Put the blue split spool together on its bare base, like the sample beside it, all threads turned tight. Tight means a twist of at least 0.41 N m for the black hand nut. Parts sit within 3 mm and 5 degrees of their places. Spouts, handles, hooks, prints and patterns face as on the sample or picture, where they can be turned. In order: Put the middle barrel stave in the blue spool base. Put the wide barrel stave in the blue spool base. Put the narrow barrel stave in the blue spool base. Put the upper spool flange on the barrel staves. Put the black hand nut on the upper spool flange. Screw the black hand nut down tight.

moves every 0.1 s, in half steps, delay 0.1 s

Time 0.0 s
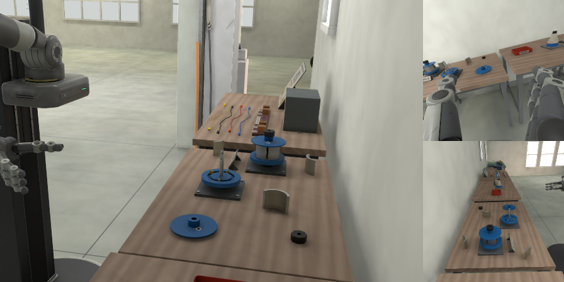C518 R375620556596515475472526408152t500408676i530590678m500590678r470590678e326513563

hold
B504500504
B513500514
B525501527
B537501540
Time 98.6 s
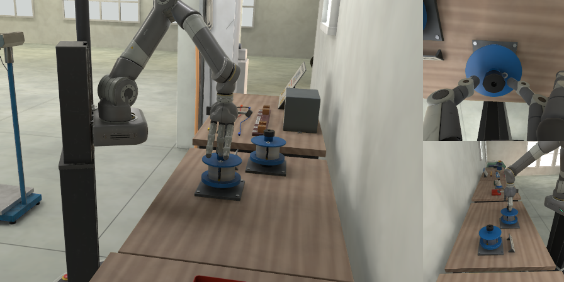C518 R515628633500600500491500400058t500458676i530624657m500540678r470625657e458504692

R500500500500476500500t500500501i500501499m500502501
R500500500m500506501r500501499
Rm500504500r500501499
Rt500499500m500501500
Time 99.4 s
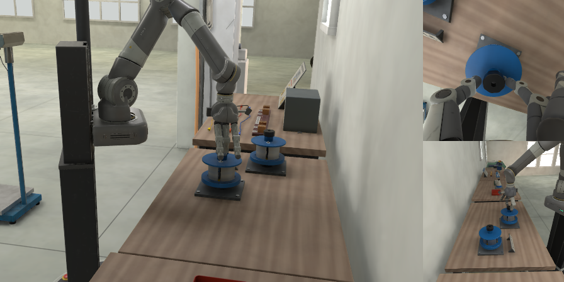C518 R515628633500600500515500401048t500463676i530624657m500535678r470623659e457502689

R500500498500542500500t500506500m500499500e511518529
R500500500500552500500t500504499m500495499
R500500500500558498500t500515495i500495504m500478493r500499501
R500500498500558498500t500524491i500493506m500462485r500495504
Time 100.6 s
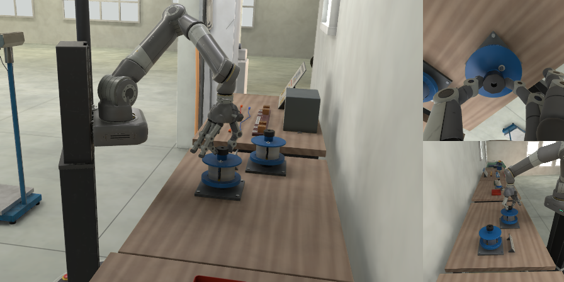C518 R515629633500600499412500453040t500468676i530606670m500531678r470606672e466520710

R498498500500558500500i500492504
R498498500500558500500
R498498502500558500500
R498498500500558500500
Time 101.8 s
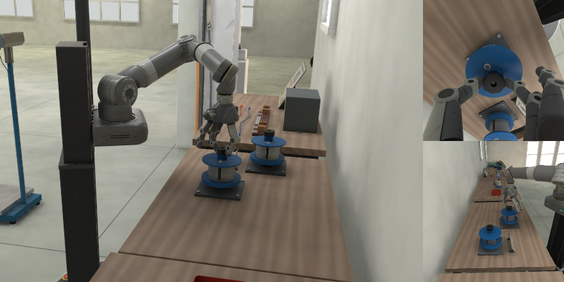C518 R515629633500600499437501578040t500468676i530596676m500531678r470603673e477550724

R500498502500548500500
R500498502500524500500
hold
hold
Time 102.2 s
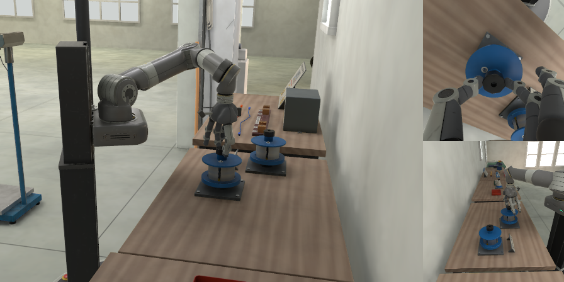C518 R515629633500600499466500594040t500468676i530596676m500531678r470603673e479557725

R500498502500514500500
R500498502500526500500
R500498502500526500500
R500498502500522498500
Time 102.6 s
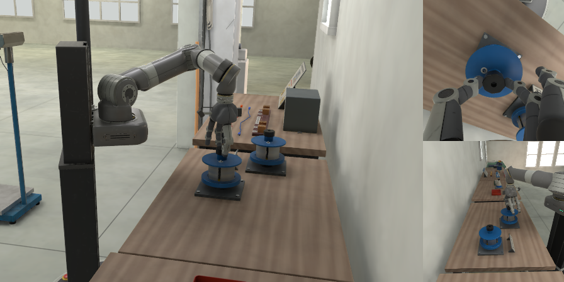C518 R515629633500600500475500597040t500468676i530596676m500531678r470603673e480559725

R500498502500514498500
R500498502500506500500
hold
hold
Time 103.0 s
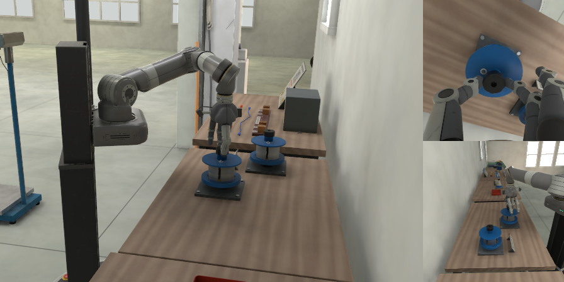C518 R515629633500600500484500599040t500468676i530596676m500531678r470603673e480561725

R500498502500516500500
R500498502500528500500
R500498502500528500500
R500498502500524500500e506526501
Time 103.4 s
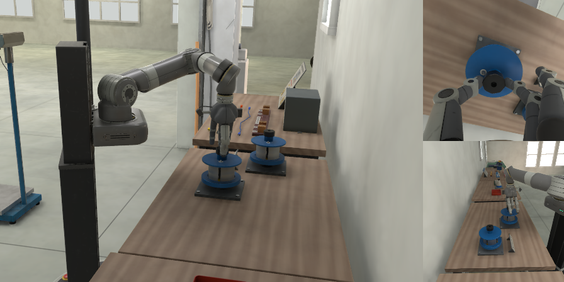C518 R515629633500600500494500600040t500468676i530596676m500531678r470603673e481563725

R500498502500516500500
hold
hold
R500498502500516498500e506534501
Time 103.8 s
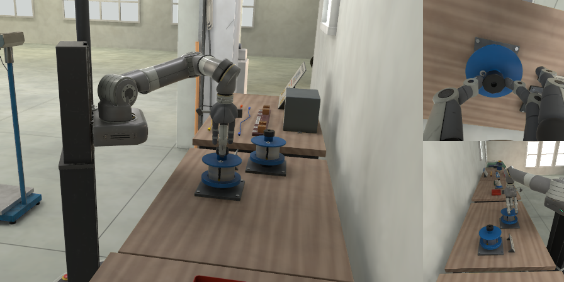C518 R515629633500600500504500600040t500468676i530596676m500531678r470603673e482566726

R500498502500530498500e512562501
R500498502500530500500e512560499
R500498502500526500500e511550493
R500498502500518500500
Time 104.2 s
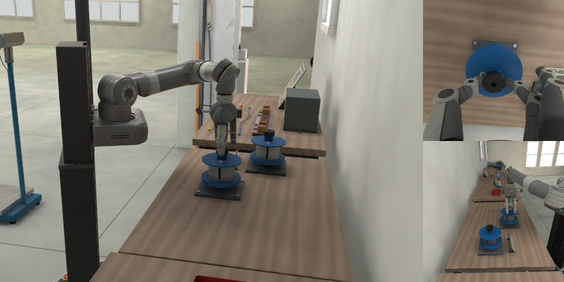C518 R515629633500600499517501598040t500468676i530596676m500531678r470603673e484575725

hold
hold
R500500500500500500500
hold
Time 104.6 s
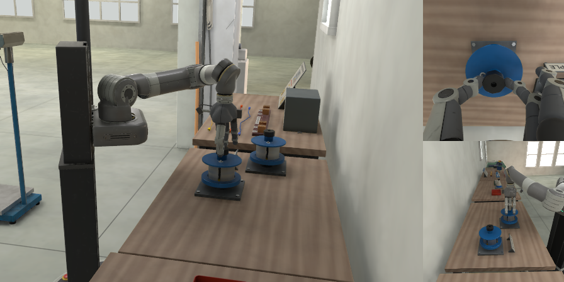C518 R515629633500600499523501597040t500468676i530596676m500531678r470603673e485579725

hold
hold
R500500500500500500500
hold
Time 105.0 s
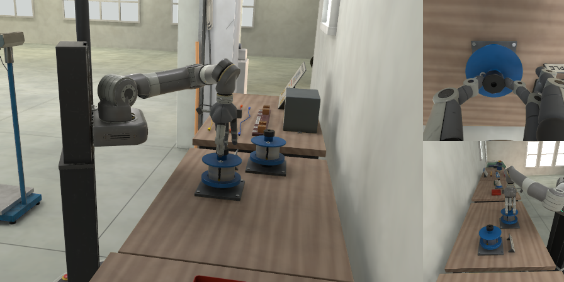C518 R515629633500600499521501598040t500468676i530596676m500531678r470603673e485579725

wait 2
Rt500521493i500499500m500469489r500503498
R500498502500506500500t500506499m500490498r500501499e502510498
R500496502500510500500t500499500i500501500m500501500r500501500e502518500
R500498502500508500500t500498500i500501500m500502500e504514496
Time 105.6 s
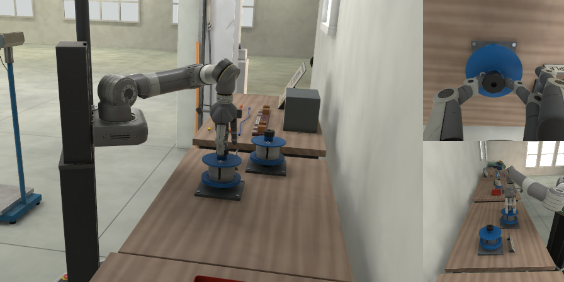C518 R515629633500600500521500598041t500467676i530595676m500531678r470602674e485579725

R500498500t500498500m500503500e504506496
Rt500497500i500501499m500504500r500503498
Rt500494499i500515492m500506500r500512492
Ri500517491m500504500r500513491
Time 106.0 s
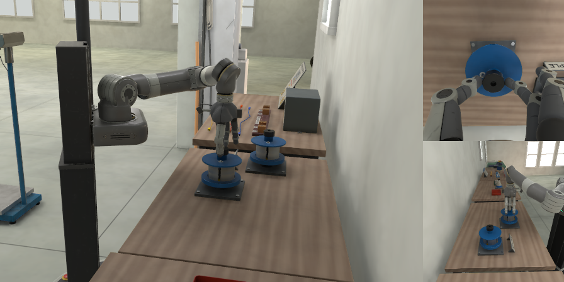C518 R515628633500600500525500597048t500464676i530596676m500535678r470604673e485581724

R500500500i500516490r500511492
Rt500499500i500513490r500508493
Ri500512491r500509493
Ri500509493r500507494
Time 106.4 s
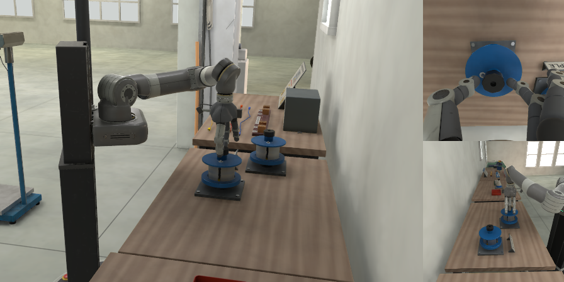C518 R515628633500600500525500597057t500459676i530615664m500538678r470617664e485581725

Rr500505496
hold
Rr500501499
R500498500t500495500m500505500
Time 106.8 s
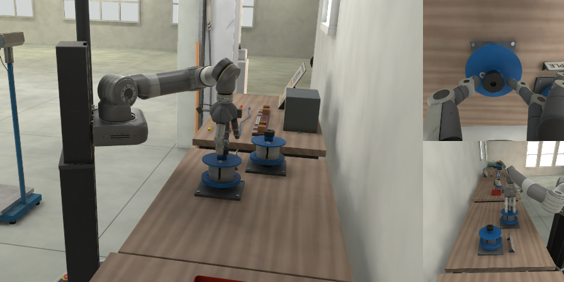C518 R515628633500600500525500597056t500459676i530624657m500538678r470625657e485581725

R500494500t500492500m500508500
R500486500r500502498
R500476500r500503497e502492498
R498466500m500502500e504492496
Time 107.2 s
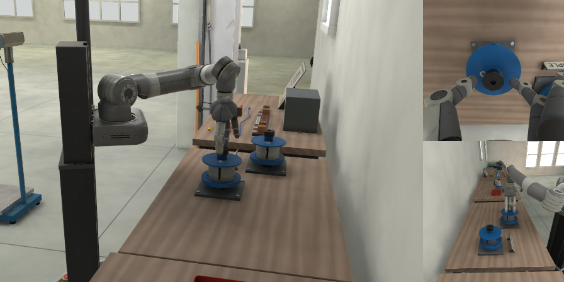C518 R515626633500600500525500597070t500452676i530624657m500545678r470622659e485580724

R494458501500500496500e500482498
R488452501499500490500
R482446502499500486500
R478446504497500484500
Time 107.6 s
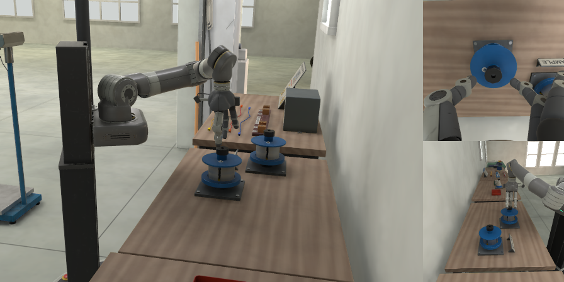C518 R513616633506600499525500597072t500451676i530624657m500546678r470622659e485576725

R478450504496500482500
R476456504496500480500
R476464504496500480500
R476472504496500480500
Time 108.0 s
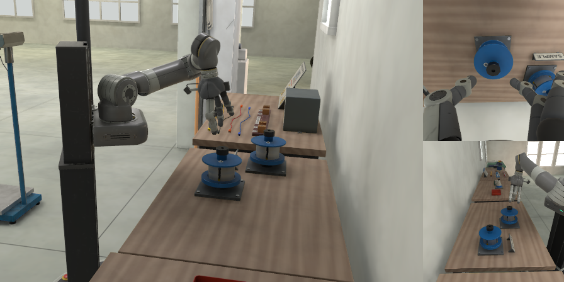C518 R509605634520598496525498597072t500451676i530624657m500546678r470622659e480569728

R476478504496500480500
R476484504496500482500
R480490504497500486500
R486494503497500488500
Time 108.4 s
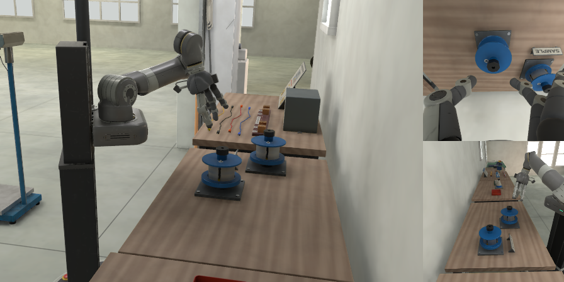C518 R504601635534594494524498597072t500451676i530624657m500546678r470622659e475568732

R494498501499500494500
R498498500
hold
R500500500
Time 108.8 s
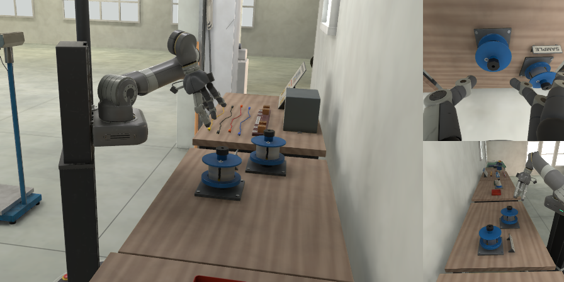C518 R502600635538592493524497597072t500451676i530624657m500546678r470622659e474568733

hold
hold
hold
hold
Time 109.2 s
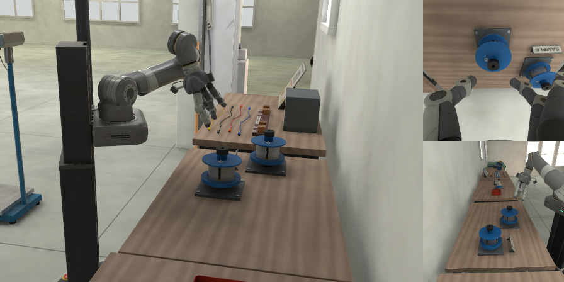C518 R502600635538592493524497597072t500451676i530624657m500546678r470622659e474568733

hold
hold
hold
hold
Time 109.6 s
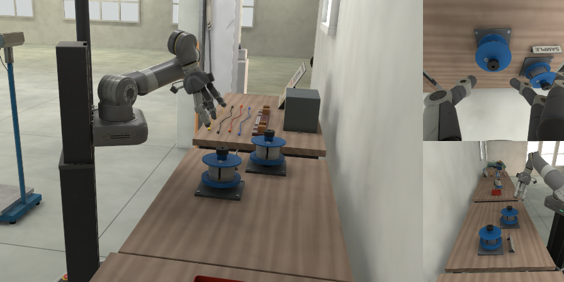C518 R502600635538592493524497597072t500451676i530624657m500546678r470622659e474568733

done
